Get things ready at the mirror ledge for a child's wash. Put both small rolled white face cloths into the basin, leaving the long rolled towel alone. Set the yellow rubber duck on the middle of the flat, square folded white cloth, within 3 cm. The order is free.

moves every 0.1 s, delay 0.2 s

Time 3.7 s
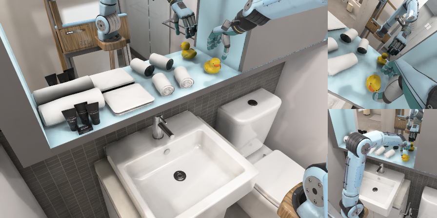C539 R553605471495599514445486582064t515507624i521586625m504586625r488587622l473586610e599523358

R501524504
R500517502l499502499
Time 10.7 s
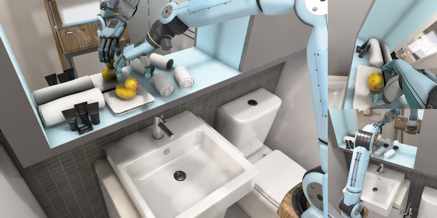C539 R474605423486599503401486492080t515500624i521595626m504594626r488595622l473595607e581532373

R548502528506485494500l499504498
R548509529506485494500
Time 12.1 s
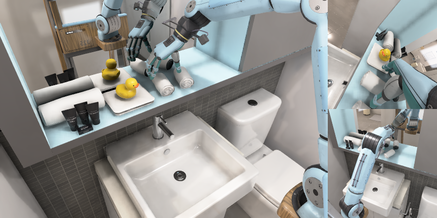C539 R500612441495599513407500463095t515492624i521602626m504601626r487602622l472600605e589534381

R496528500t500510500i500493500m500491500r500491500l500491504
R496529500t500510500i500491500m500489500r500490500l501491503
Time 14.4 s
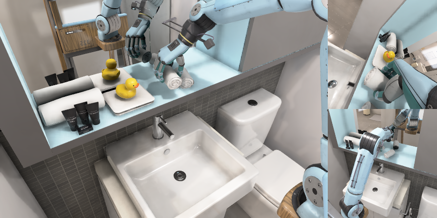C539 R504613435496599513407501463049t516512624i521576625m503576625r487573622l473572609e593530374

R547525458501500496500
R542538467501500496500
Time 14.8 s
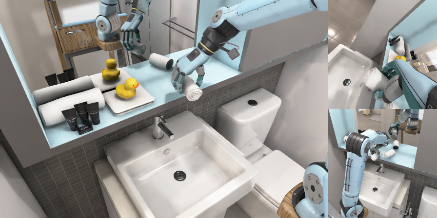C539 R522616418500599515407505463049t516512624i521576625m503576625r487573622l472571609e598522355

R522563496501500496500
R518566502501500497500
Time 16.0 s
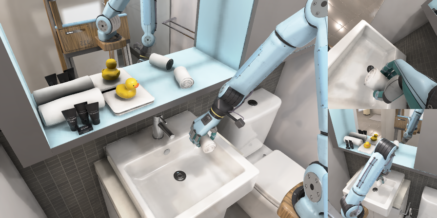C539 R541682418510598519408517464049t516512624i521576625m503576625r487573622l472571609e601544397

R495566509
R494562508
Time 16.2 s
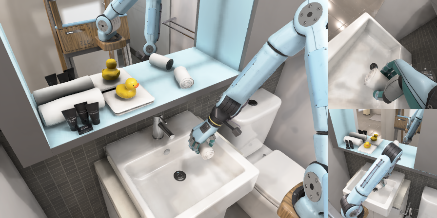C539 R541694420511598519409518463049t516512624i521576625m503576625r487573622l472571609e603555408

R494556507
R496546505
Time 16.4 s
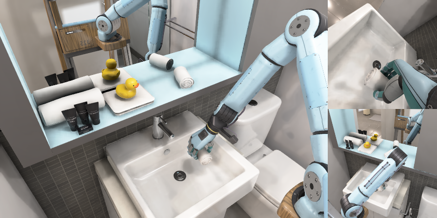C539 R541706422511598519409517463049t516512624i521576625m503576625r487573622l472571609e604566417

R497535504
R498522503
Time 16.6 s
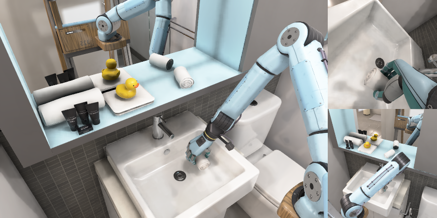C539 R540714423511598519409517463049t516512624i521576625m503576625r487573622l472571609e604577423

R499511501
hold
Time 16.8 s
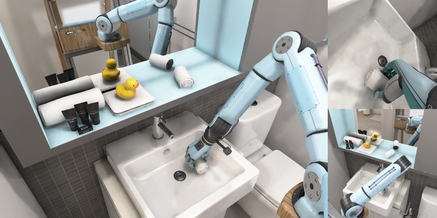C539 R539723424511598519409517463049t516512624i521576625m503576625r487573622l472571609e604585426

hold
R500499499r500496499
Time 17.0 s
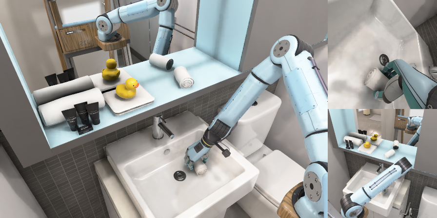C539 R539726424511598519409517463049t516512624i521576625m503576625r487573622l472571609e604587428

hold
hold
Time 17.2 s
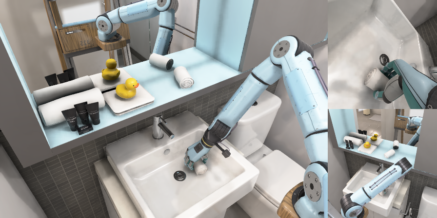C539 R539726424511598519409517463049t516512624i521576625m503576625r487573622l472571609e604588428

R500498499t500511499i500498500m501499500r501502500l500505501
Rt499500500i500507500m501508500r501511500l500513501
R500498499t499492500i500514500m500514500r501514500l500519499
Rt499491500i500513500m500513500r500514499l501513498
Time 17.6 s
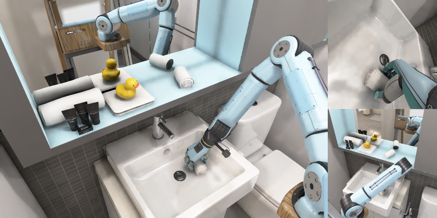C539 R539726424511598519409517463049t516512624i521576625m504576625r487573622l472572610e604588428

Rt500491500r500509499
Rt500497500i500503500m500503500l500503499
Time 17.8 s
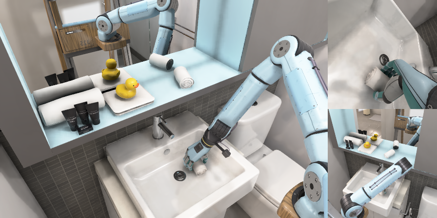C539 R539726424511598519409517463063t515508624i521586626m504586625r488584622l472588610e604587428

Ri500499500
Ri500499500m500499500
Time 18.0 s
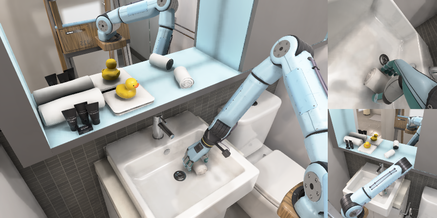C539 R539726424511598519409517463072t515504624i521591626m504591626r488589622l473590609e604587428

R501491498t500497500i500503500m500503500r500504500l500504499
R502478496500501501500t500493500i500507500m500507500r500508500l500506497
R504462494t500490500i500509500m500510500r500509500l500508496
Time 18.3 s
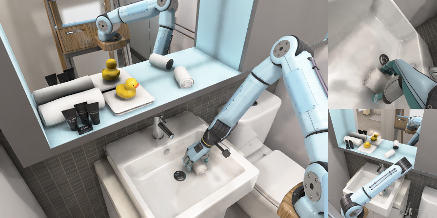C539 R539726424511598519409517463073t515503624i521590626m504591625r488591621l472593608e604587428

R505448492501502502500t500492500i500505501m500508500r500508500
R506438490501502502500i500504500
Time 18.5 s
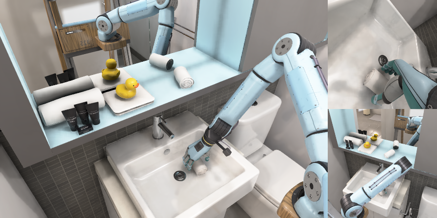C539 R539722424510598519408517464083t515498624i521596626m504596626r488596621l473595607e604585427

R507433489501502503500
R506430489e509436455
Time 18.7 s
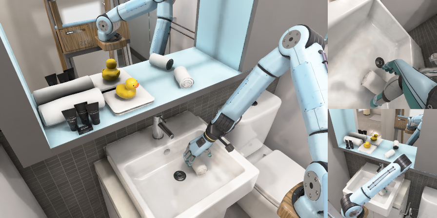C539 R540715423510598519408516464092t515493624i521600626m504600626r488600621l473597606e606578423

R505430490501502502500e504435448
R504429491501502502500e498435441
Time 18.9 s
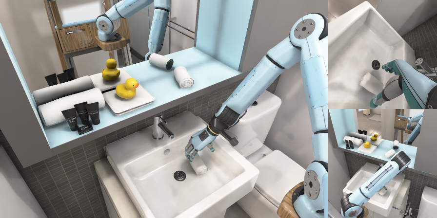C539 R541701421508598520407515466095t515492624i521601626m504602626r488602621l473598605e609567417

R503429493501502503500e496439436
R502429495501502503500
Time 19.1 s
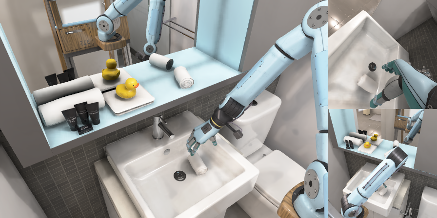C539 R542689419507598521407514467095t515492624i521601626m504602626r488602621l473598605e611556409

R501429495500502503500
R500429497500502502500
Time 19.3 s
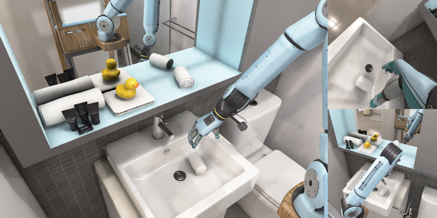C539 R542680419506598521406513468095t515492624i521601626m504602626r488602621l473598605e611545398

R500428498500502502500
R499428499501502502500
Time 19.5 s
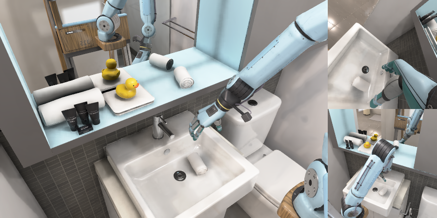C539 R542665418504598521405511469095t515492624i521601626m504602626r488602621l473598605e610536386

R499429499501502502500
R498429500501502503500
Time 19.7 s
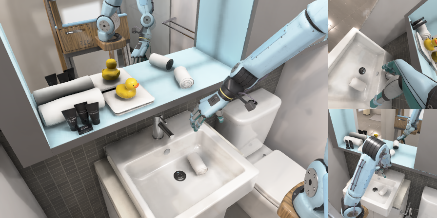C539 R542655418503598522405510470095t515492624i521601626m504602626r488602621l473598605e608529374

R498429501
R496429506500502503500
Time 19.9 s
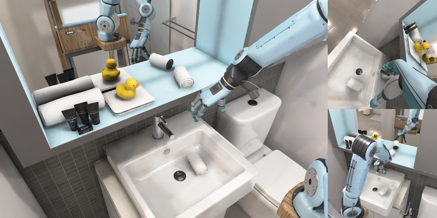C539 R542640418502597522405509471095t515492624i521601626m504602626r488602621l473598605e606524361

R492432512501502503500
R485438522501502503500
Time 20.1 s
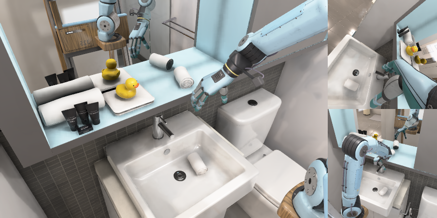C539 R541628418500597523404507472095t515492624i521601626m504602626r488602621l473598605e604521351

R477448534501502503500
R470462544501502503500
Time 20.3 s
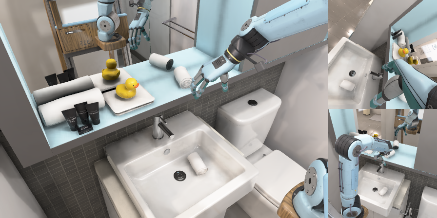C539 R540619419499597523404506473095t515492624i521601626m504602626r488602621l473598605e602520344

R466478552501503503500
R464494554501503503500
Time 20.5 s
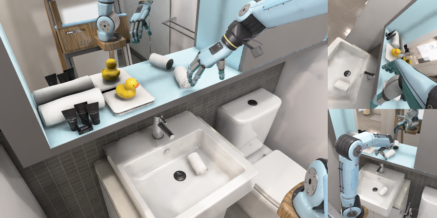C539 R537609424498597524403504474095t515492624i521601626m504602626r488602621l473598605e602520344

R466507553501502503500
R472517545
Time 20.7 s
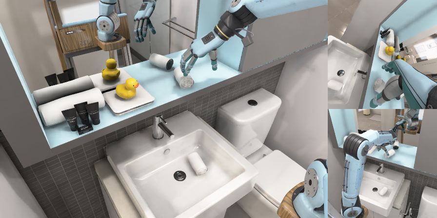C539 R531604433497597524403503476095t515492624i521601626m504602626r488602621l473598605e603522353

R481524533501501502500
R489522520
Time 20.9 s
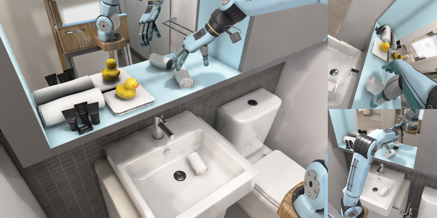C539 R525605442496597524403501477095t515492624i521601626m504602626r488602621l473598605e603525364

R495514509
R498505502
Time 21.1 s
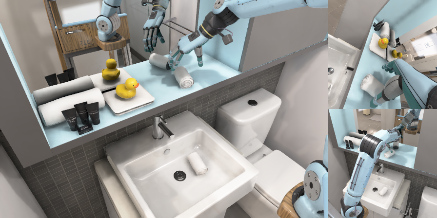C539 R520610450495597524402500478095t515492624i521601626m504602626r488602621l473598605e602529373

hold
hold
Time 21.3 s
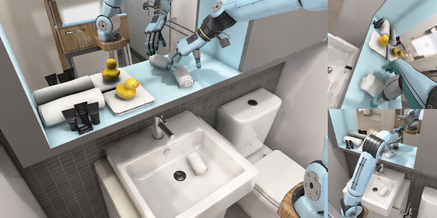C539 R519612452494597525402500478095t515492624i521601626m504602626r488602621l473598605e602530376

hold
R500509501t500502500i500499500m500499500r500498500l499497501
R500518504500499500500t500505500i500496500m500495500r500494500l500494503
